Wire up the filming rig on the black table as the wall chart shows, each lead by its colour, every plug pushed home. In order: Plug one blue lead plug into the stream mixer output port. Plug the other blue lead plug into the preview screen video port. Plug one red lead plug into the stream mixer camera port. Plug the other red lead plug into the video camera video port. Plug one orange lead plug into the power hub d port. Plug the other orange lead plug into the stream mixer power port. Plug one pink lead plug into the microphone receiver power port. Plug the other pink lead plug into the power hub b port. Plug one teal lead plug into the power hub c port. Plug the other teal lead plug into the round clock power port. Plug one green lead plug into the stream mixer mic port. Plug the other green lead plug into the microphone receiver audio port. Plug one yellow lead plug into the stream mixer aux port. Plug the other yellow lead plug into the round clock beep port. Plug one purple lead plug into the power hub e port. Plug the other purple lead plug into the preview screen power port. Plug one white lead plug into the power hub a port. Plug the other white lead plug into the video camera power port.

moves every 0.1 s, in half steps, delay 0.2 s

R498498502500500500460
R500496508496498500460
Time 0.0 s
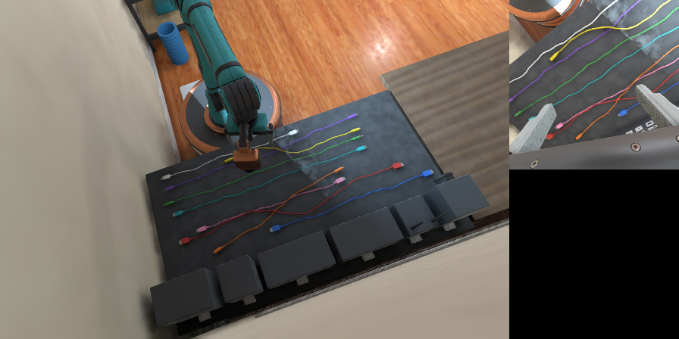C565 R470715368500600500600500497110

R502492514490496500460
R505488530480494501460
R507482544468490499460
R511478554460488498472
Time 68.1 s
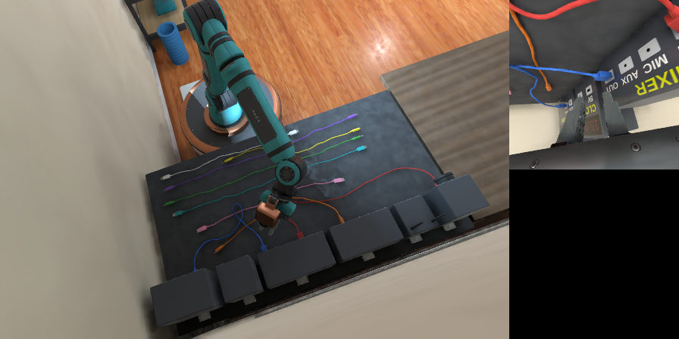C565 R472758304456564437582500443024

R377500484500548500500
R387500485500546500500
R408500488500538500500
R434498492502528501500
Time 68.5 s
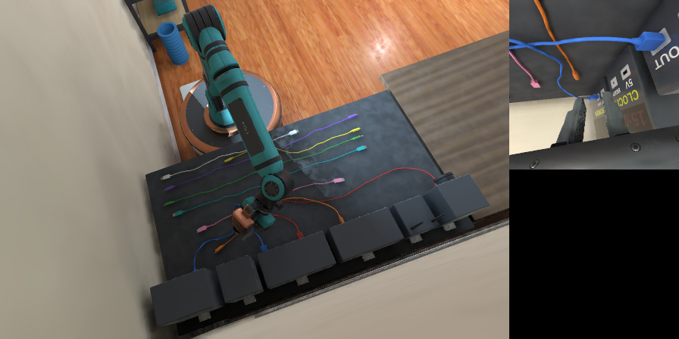C565 R452759301441564451563500423024

R458498496502516501500
hold
hold
hold
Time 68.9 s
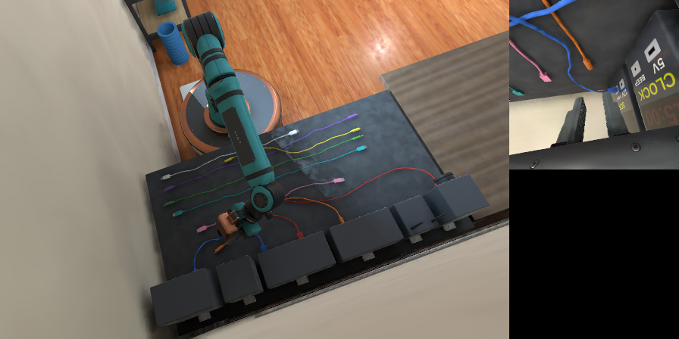C565 R444759300435564460553501415024

R496498502
hold
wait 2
R483512494498498499500
R469532485498494499500
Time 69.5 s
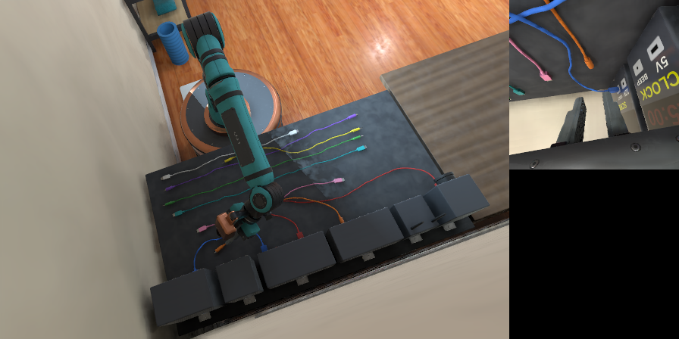C565 R443759300435564460553501415024

R451560476500490500500
R446576473500486500500
R457580478500486500500
R470572487498488499500
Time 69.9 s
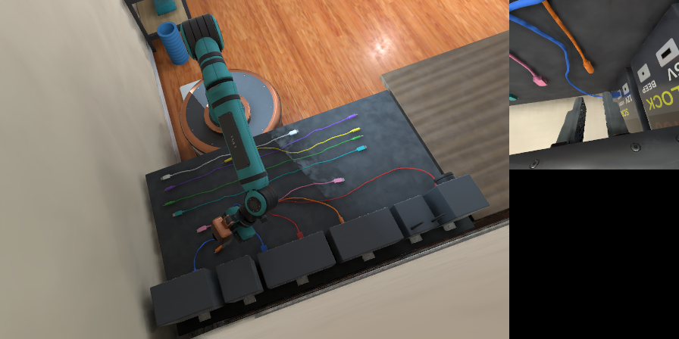C565 R436769296437564456558501418024

R488554496
R496536499500496500500
R497518500500498500500
hold
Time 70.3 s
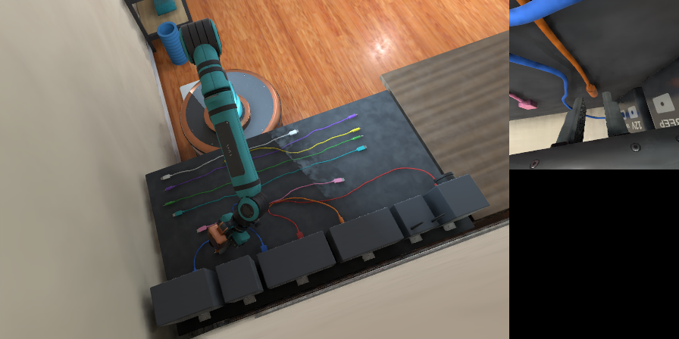C565 R434778295439564453561500421024

R499500502
hold
hold
hold
R499496502500500500476
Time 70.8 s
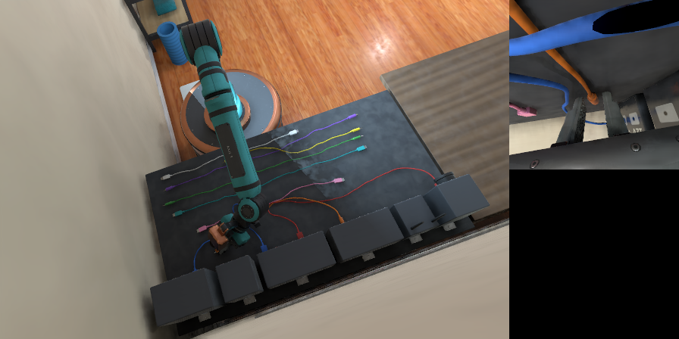C565 R434779295439564453562500421024

hold
hold
hold
R499494502
R499482502
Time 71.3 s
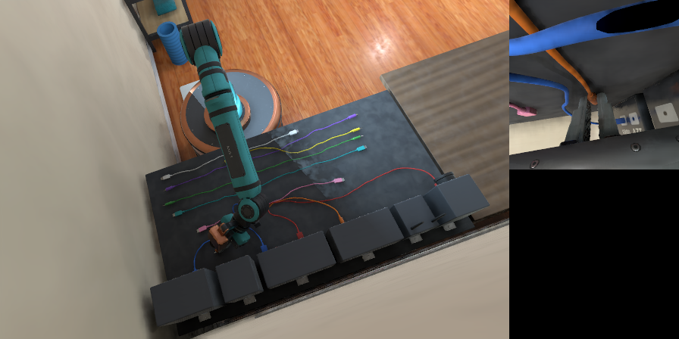C565 R434779295439564453562501421011

R500466503
R512442504500494500500
R532426507500486500500
R561428513500472500500
